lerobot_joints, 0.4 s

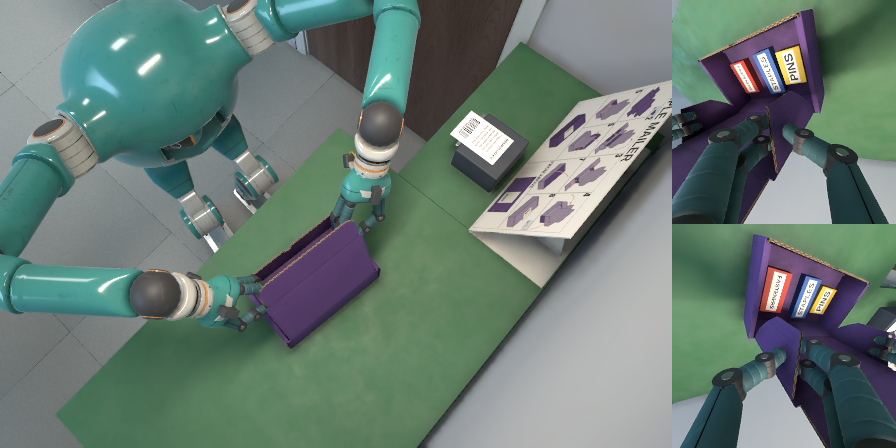R joints 155 74 -105 94 -54 59 118, 594 -108 174, 27 47 -84, -36 86 36, 0, tips 0 -6 144, 12 14 148, -12 7 146. L joints 154 74 -103 94 -55 60 119, 593 107 176, 28 -46 -84, 36 86 -35, 0, tips 0 7 144, 12 -13 148, -12 -6 146. Torso joints 301. Base. Camera 843 -90 1159, -28 17 -95, 62 78 -4
{"right_j1.pos": 154.6, "right_j2.pos": 73.6, "right_j3.pos": -104.7, "right_j4.pos": 94.2, "right_j5.pos": -53.7, "right_j6.pos": 59.2, "right_j7.pos": 117.7, "right_grip.pos": 0, "right_thumb_x.pos": 0.0, "right_thumb_y.pos": -5.9, "right_thumb_z.pos": 144.5, "right_index_x.pos": 11.5, "right_index_y.pos": 14.0, "right_index_z.pos": 148.4, "right_middle_x.pos": -11.5, "right_middle_y.pos": 6.7, "right_middle_z.pos": 146.0, "left_j1.pos": 153.8, "left_j2.pos": 73.6, "left_j3.pos": -102.8, "left_j4.pos": 94.4, "left_j5.pos": -55.2, "left_j6.pos": 60.1, "left_j7.pos": 118.9, "left_grip.pos": 0, "left_thumb_x.pos": 0.0, "left_thumb_y.pos": 6.6, "left_thumb_z.pos": 143.9, "left_index_x.pos": 11.5, "left_index_y.pos": -13.5, "left_index_z.pos": 148.3, "left_middle_x.pos": -11.5, "left_middle_y.pos": -5.8, "left_middle_z.pos": 146.1, "t1.pos": 301.5, "forward.pos": 0.0, "left.pos": 0.0, "turn_left.pos": 0.0}

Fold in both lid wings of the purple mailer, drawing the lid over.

{"right_j1.pos": 149.8, "right_j2.pos": 84.5, "right_j3.pos": -102.7, "right_j4.pos": 118.7, "right_j5.pos": -81.4, "right_j6.pos": 41.5, "right_j7.pos": 134.2, "right_grip.pos": 0, "right_thumb_x.pos": 0.0, "right_thumb_y.pos": 0.8, "right_thumb_z.pos": 142.2, "right_index_x.pos": 11.5, "right_index_y.pos": 3.2, "right_index_z.pos": 143.3, "right_middle_x.pos": -11.5, "right_middle_y.pos": 0.3, "right_middle_z.pos": 143.6, "left_j1.pos": 151.4, "left_j2.pos": 84.3, "left_j3.pos": -104.1, "left_j4.pos": 119.2, "left_j5.pos": -82.2, "left_j6.pos": 41.1, "left_j7.pos": 135.0, "left_grip.pos": 0, "left_thumb_x.pos": 0.0, "left_thumb_y.pos": 1.2, "left_thumb_z.pos": 142.8, "left_index_x.pos": 11.5, "left_index_y.pos": -2.7, "left_index_z.pos": 143.6, "left_middle_x.pos": -11.5, "left_middle_y.pos": -1.1, "left_middle_z.pos": 144.2, "t1.pos": 301.2, "forward.pos": -0.1, "left.pos": 0.0, "turn_left.pos": 0.0}
